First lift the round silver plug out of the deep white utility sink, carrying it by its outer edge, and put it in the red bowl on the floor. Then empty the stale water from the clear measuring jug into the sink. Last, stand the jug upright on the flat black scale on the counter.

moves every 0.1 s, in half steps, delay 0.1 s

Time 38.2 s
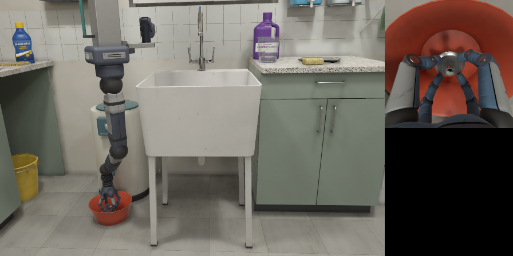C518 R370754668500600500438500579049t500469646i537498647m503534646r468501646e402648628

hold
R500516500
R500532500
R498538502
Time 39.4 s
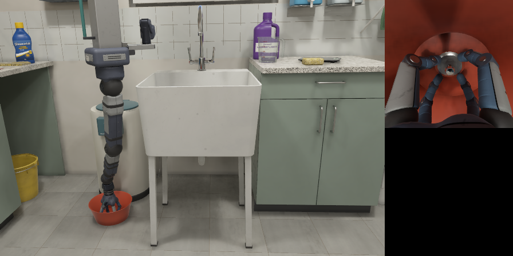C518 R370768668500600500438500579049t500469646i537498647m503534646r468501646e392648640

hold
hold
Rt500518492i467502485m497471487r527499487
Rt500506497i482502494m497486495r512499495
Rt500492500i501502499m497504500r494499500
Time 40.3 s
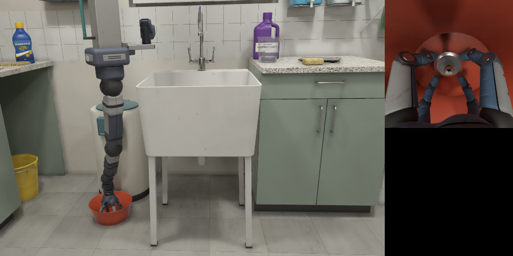C518 R370768668500600500438500579072t500455646i543500647m500543647r457500647e392648640

hold
Rt500501500
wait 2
R500498500
R500492500e498490502
R500484500e496480504
R498474500e496472504
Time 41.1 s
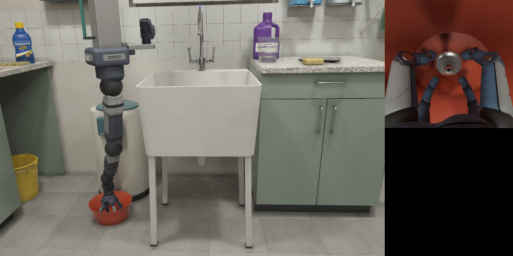C518 R371768668500600500438500579073t500455647i545500647m500545647r455500647e392648640

R500466500e498464502
R502458498e504460496
R502450500e511460487
R500448500e511460485
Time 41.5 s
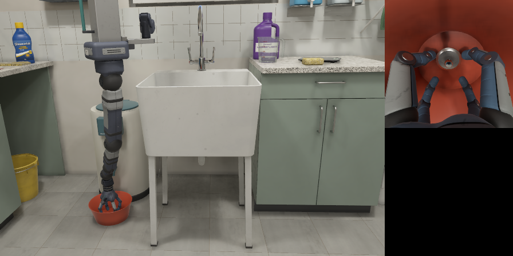C518 R370760668500600500438500579073t500455647i545500647m500545647r455500647e392640640

R500452500e507460491
R500458500e502460498
R500460500e500460500
R500460500e498458504
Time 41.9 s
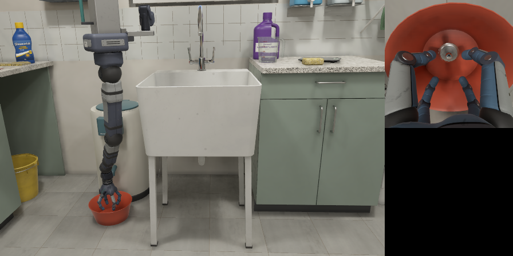C518 R371750668500600500438500579073t500455647i545500647m500545647r455500647e394632638

R500460500e496456504
R498458500e498458502
R500458500e498458502
R500458500e500458502
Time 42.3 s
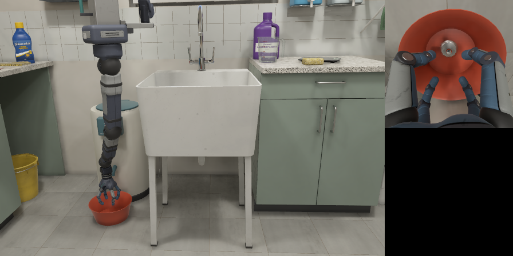C518 R370741668500600500438500579073t500455647i545500647m500545647r455500647e394622638

R500456500e502458498
R500458500e500458500
R500458500e500458502
R500456502e500458500
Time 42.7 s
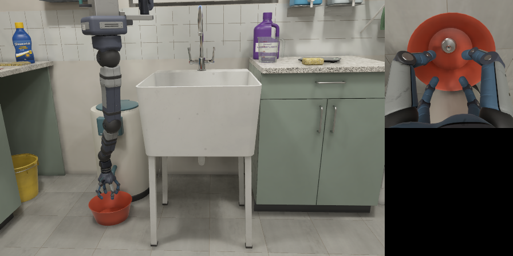C518 R371731668500600500438500579073t500455647i545500647m500545647r455500647e394613638

R500456500e500458500
R500458498e498458502
R500460500e498458502
R500460500e498458504
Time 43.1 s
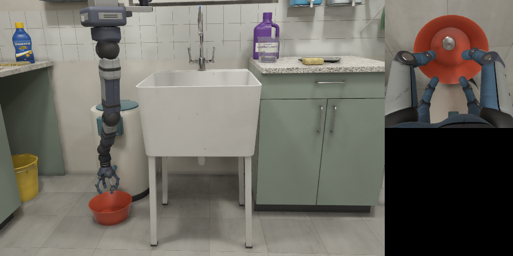C518 R370722668500600500438500579073t500455647i545500647m500545647r455500647e394604638

R500456500e500458500
R500458500e500458500
R500460500e500460500
R500460500e500460500
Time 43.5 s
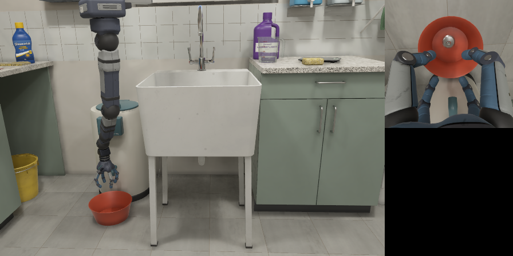C518 R370713668500600500438500579073t500455647i545500647m500545647r455500647e394595638

R500460500e498458502
R500466500e491456513
R500474500e484458522
R500484500e489474513
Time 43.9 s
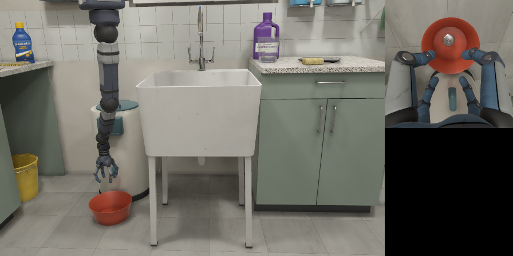C518 R370704668500600500438500579073t500455647i545500647m500545647r455500647e393585639

R500492500e498492502
hold
hold
hold
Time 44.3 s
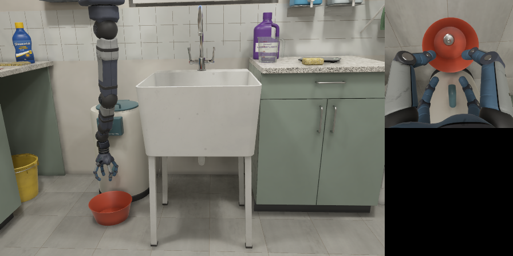C518 R370702668500600500438500579073t500455647i545500647m500545647r455500647e392582641

R500496500e500496500
R500488500e500488500
R500478500e500478500
R500470500e500470500
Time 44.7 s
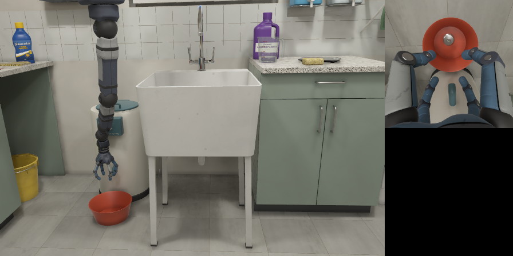C518 R370701668500600500438500579073t500455647i545500647m500545647r455500647e392581641

R500462500e502464498
R500454500e507462491
R500446500e514462483
R500452500e509460489
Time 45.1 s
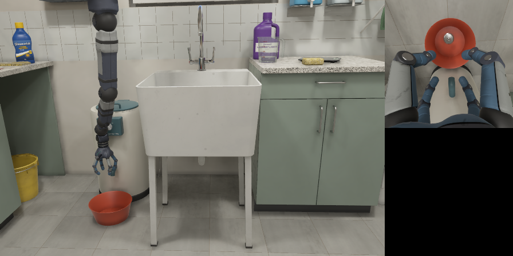C518 R370691668500600500438500579073t500455647i545500647m500545647r455500647e393574639

R502460498e500460500
R500458502e500458500
R500456500e502458498
R500460500e498458502
